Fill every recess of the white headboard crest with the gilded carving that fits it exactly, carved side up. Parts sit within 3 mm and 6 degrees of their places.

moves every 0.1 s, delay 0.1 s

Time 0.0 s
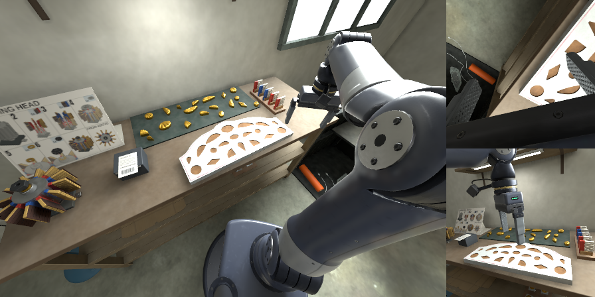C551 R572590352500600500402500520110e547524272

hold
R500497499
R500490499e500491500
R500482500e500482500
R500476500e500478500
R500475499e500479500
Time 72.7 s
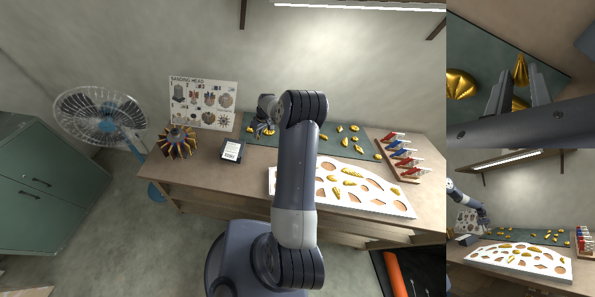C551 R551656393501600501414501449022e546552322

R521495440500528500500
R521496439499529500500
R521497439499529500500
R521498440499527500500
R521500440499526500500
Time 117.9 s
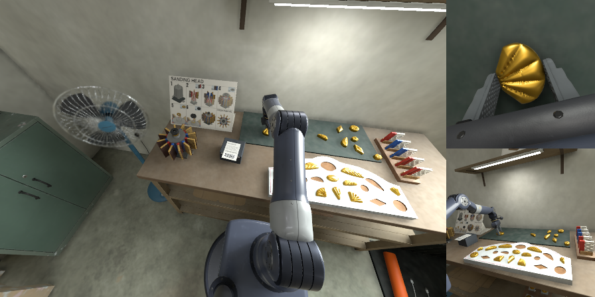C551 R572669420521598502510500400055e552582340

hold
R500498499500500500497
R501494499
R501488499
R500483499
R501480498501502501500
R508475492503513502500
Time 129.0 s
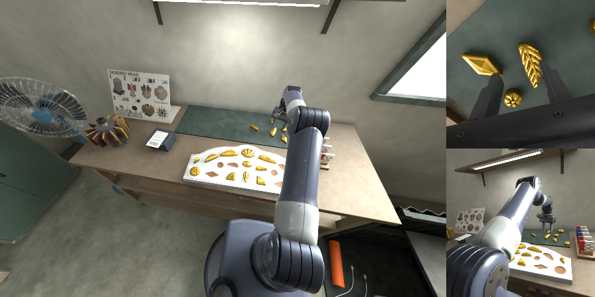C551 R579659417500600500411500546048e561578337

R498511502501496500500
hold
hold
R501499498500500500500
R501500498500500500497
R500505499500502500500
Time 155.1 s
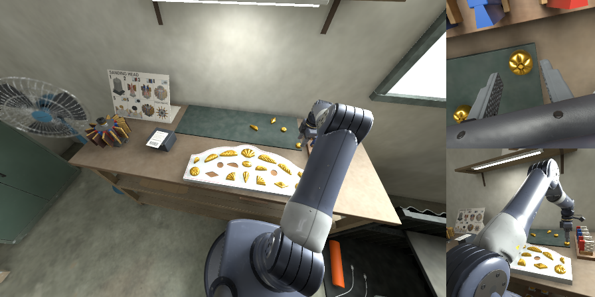C551 R612662392500600500491500400050e577566325

hold
hold
R499504498500501500496
R499510498
R499513499
R500513500501500500497
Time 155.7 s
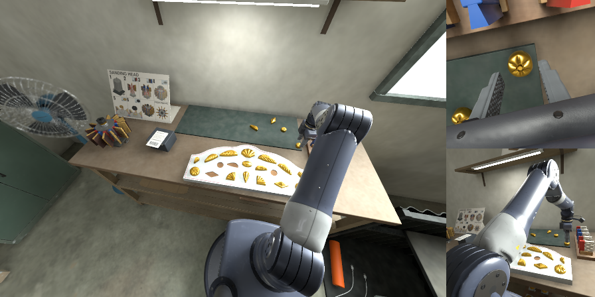C551 R611665392500600500490500400046e578567326

R500511499
R500507499500500500497
R500504499
R500502499500500500497
hold
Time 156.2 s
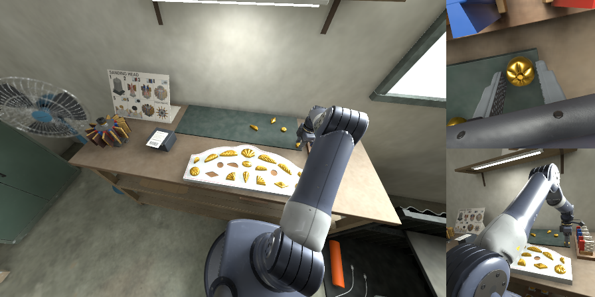C551 R611670392500600500490500400037e578569327

R500500499500500500497
hold
R499499499500500500497
hold
R500498499500500500497
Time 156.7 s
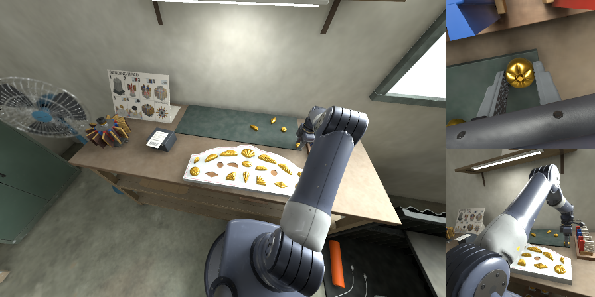C551 R611670392500600500490500400033e578569327

R500493499
R500488499
R500483500
R498480498500499500500
R491474489500496500500
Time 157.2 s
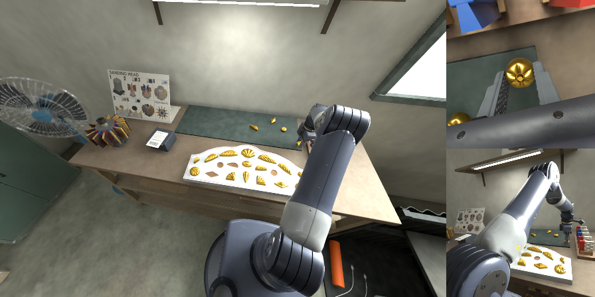C551 R611666392500600500490500400033e578567326

R482471479500493500500
R471476467501491500500
R463486459500489500500
R458492456500488500500
R457495457500487500500
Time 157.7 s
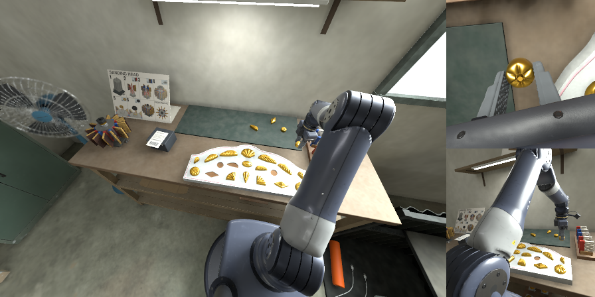C551 R598654377501600501506501400033e567546311

R454497457499486500500
R454499457499486500500
R455500457500487501500
R457503458500488501500
R465514465499490500500
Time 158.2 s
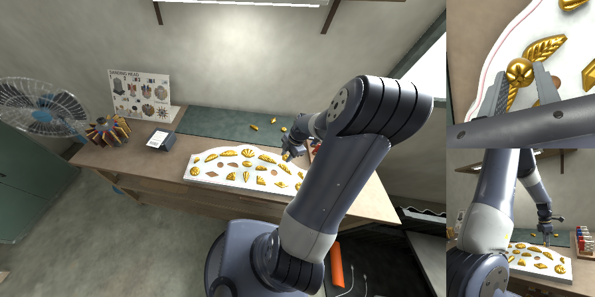C551 R573653354501600501531501405033e554533296

R476523476499492500500
R488523488
R497517495
R500508499
hold
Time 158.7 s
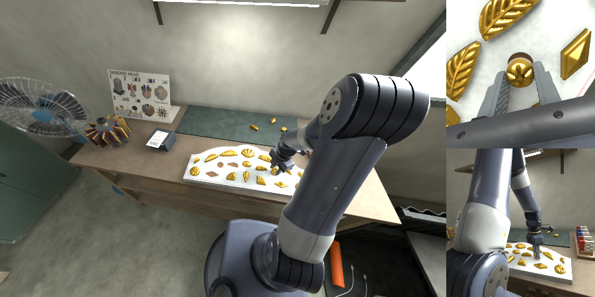C551 R564663345501600500540500408033e553535300

hold
R501500500500499500495
R501502500500497500500
R501504500500496501500
R501505499
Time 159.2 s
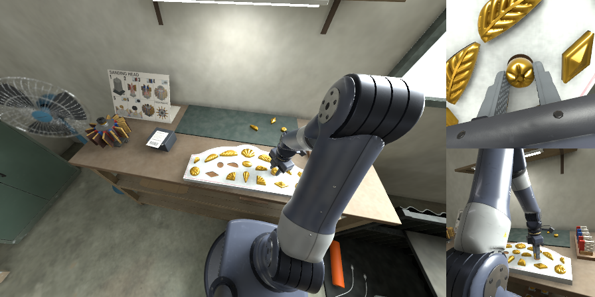C551 R564664346500600500542500409033e553535301

R501506499
R500506499
R500506499
hold
hold
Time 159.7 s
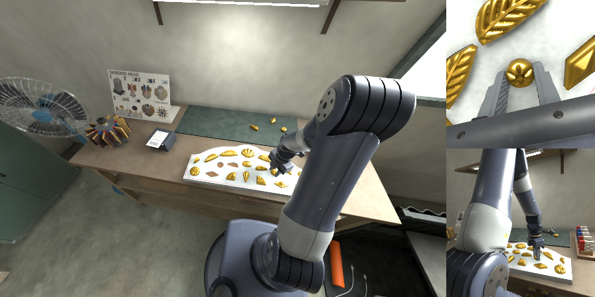C551 R564667346500600500543500410033e554537303

R500501500500500500512
hold
hold
hold
hold
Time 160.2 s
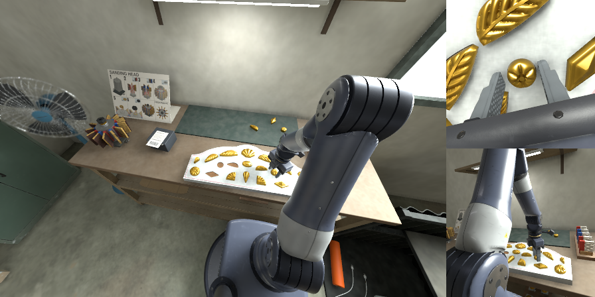C551 R564667346500600500543500410044e554537303

hold
R501495498
R501489498
R500483499
R501480502501499499500
R506478513502498498500
R512479527502498497500
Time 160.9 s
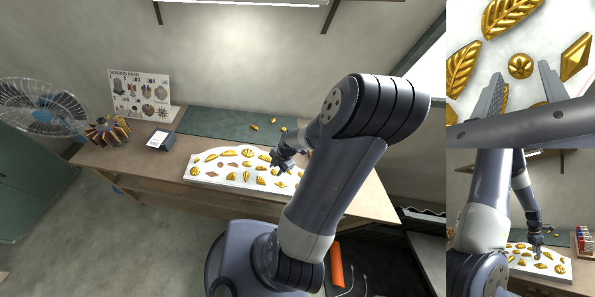C551 R564661346500600501544501410045e553534298

R518485542503497496500
R522493552504496495505
R524498556504496494500
R525499558505495494500
R525500556505495493500
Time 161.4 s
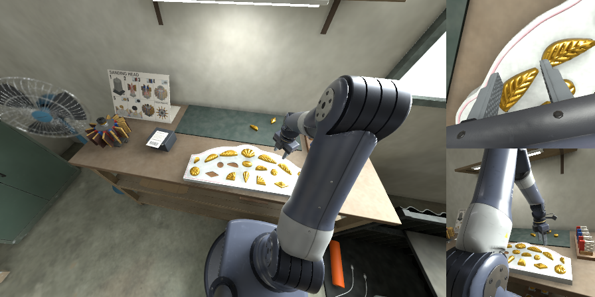C551 R575654372509599507550502414050e556541309

R525500557506495492500
R524501556506494493500
R524501556505494493500
R524501555505495493500
R523502554505496493500
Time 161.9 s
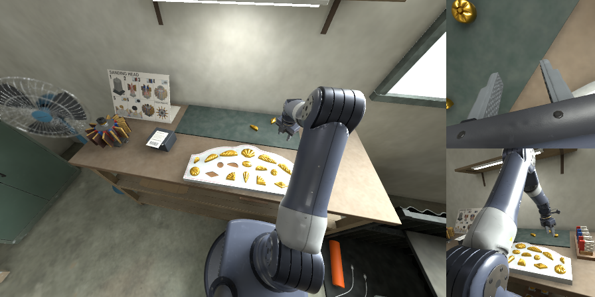C551 R589655403521596517559502419050e559556324

R523504553504496493500
R520507547503497495500
R513512531503498496500
R506515514
R502509504502499499500
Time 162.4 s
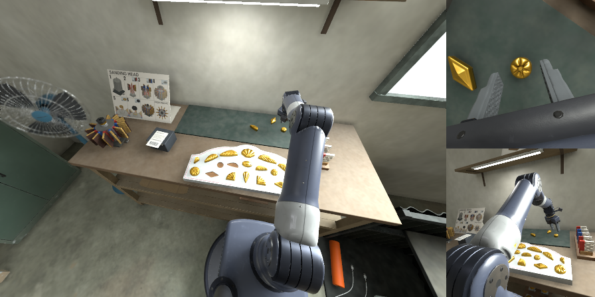C551 R598659426528593523563500423050e562575335

R501503500
hold
hold
R499504499500500500497
R499510498
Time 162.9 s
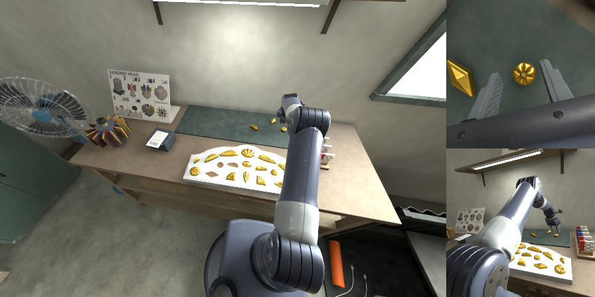C551 R599661426529593525564501423050e563575336

R500514498500500499497
R500513499
R500511499500500500497
R500507499
R500504499500500500497
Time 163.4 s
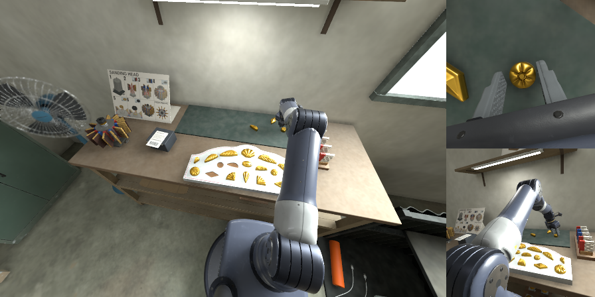C551 R598668426529592524564500423041e563579337

R500502499
R500500499500500500497
hold
R500499499500500500497
hold
R500498499500500500497
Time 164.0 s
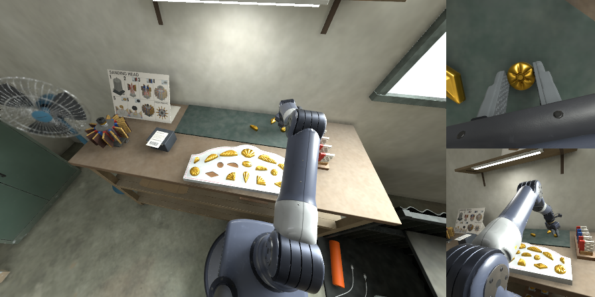C551 R598669426529593524564500423033e563579337

R500494499
R500488499
R500483499500500500497
R498481498
R488479491500501500500
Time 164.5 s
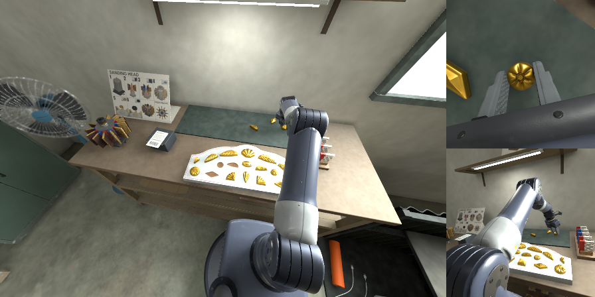C551 R598663426529593524564500423033e562576336

R476477483
R463483474500502500500
R454491468500503501500
R449495465500503501500
R449495464500503500500
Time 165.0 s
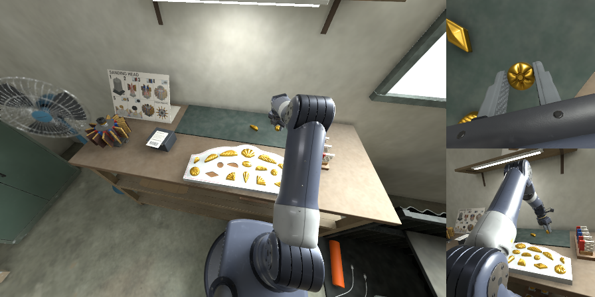C551 R577655412530593523561501420033e551557327

R449496465500504500500
R449497465499504500500
R449498465499504500500
R449497464499504501500
R450497465500504501500
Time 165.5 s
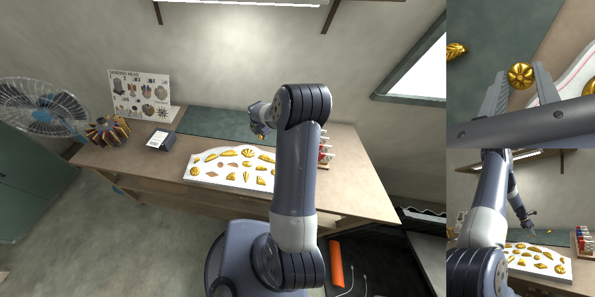C551 R550654394532593521555500416033e537546316

R450498465500504500500
R450499465499504500500
R449498465499504500500
R449498465500504501500
R449499464500504501500
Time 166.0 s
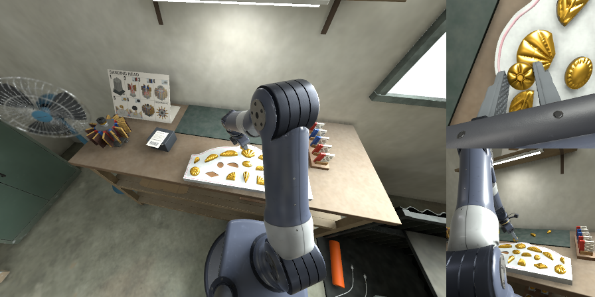C551 R522653375533592519548501412033e524541307

R450501465499503500500
R452503467499503500500
R458510471
R468517478500502501500
R483519488
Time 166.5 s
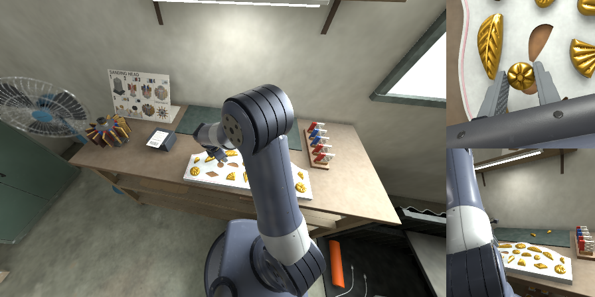C551 R498657359534592517544501410033e511542302

R495516496
R500509499
hold
hold
hold
R501502500500501500505
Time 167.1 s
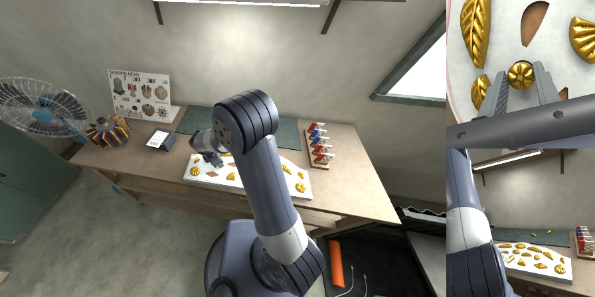C551 R496662358534593517544501410033e509544303

R502504500499502500500
R501505500
R501505499
R500506499
R501506499
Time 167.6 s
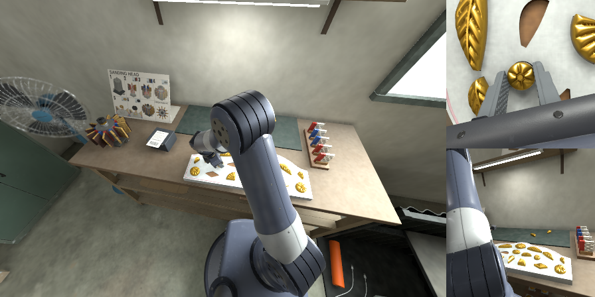C551 R496665358534593516542500409033e508546305

hold
hold
R501501500500500500512
hold
hold
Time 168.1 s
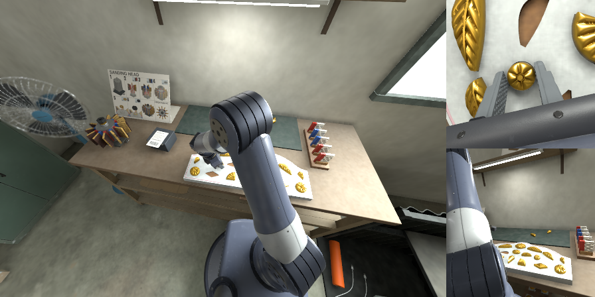C551 R496666358534593516542500409044e507546306

hold
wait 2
R501495499
R501490499
R501485499
R502483502
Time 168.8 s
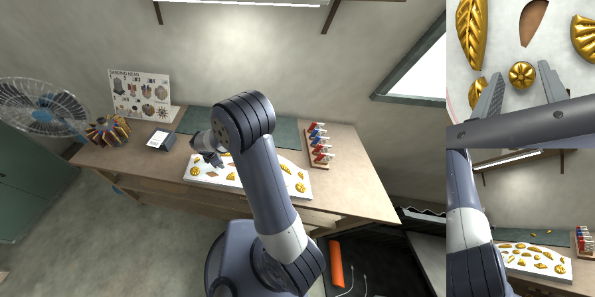C551 R497663358534593516542500409045e509544304

R510480513500498501500
R520478526499497502500
R530485538498496502500
R537493547498494502531
R540499551498493503500
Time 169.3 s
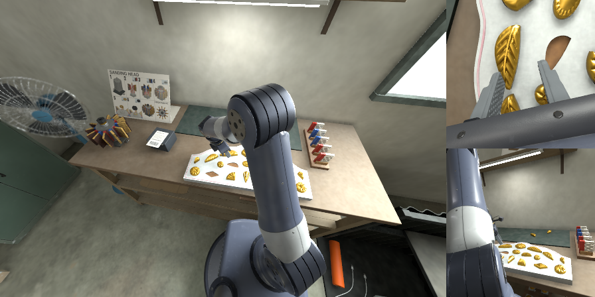C551 R508654374530594515548499412048e518543308

R540499551498493503500
R540500551498493503500
R540500551499492503500
R539501551499492503500
R539501551499492503500
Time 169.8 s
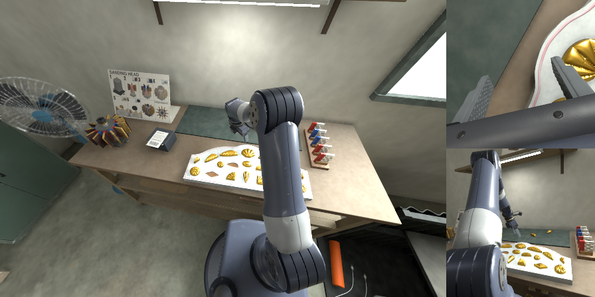C551 R530655402522596515560498420076e530554323

R539502550499493503500
R538502548500494503500
R536504546500494502500
R532507541500495502500
R521512527500497501500
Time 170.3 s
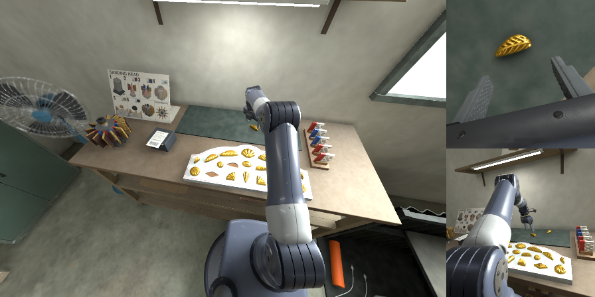C551 R549657428516598515569500427076e541575338

R511515513500498501500
R503509504
hold
hold
hold
hold
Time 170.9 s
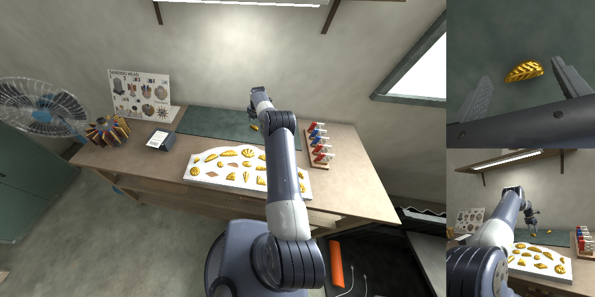C551 R552661431515598515570500429076e543582341

hold
R498504497501501500497
R496510496501503500500
R497513497500502500497
R500513498500501500497
R501510499
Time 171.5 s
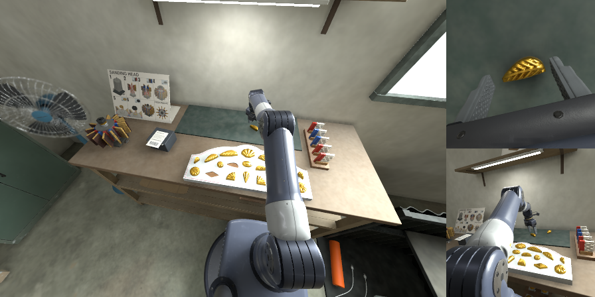C551 R551666431515598515568500427070e542583341

R501507499500500500497
R500504499
R500502499500500500497
hold
R501500499500500500497
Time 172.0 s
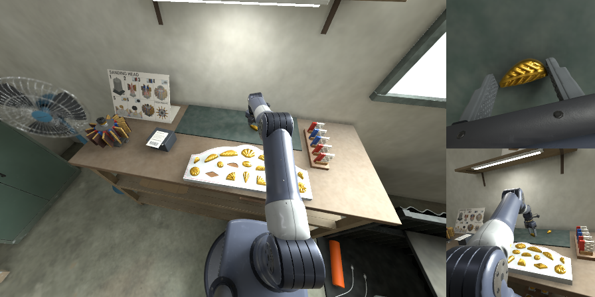C551 R551669431515598514568500427064e542585342

hold
R501499498500500500497
hold
R500499499500500500497
hold
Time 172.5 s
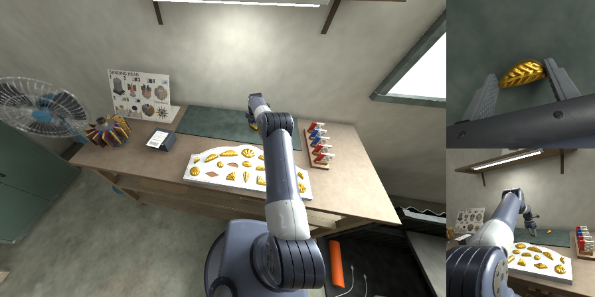C551 R551669430515598514568500427059e542585342

hold
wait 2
R501498498
hold
hold
R501499499
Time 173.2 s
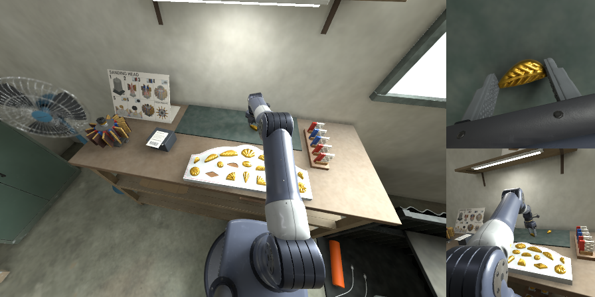C551 R551669430515598514568500427059e542584342

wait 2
R500494499
R500488499
R500483499
R500481497
R495478489500498500500
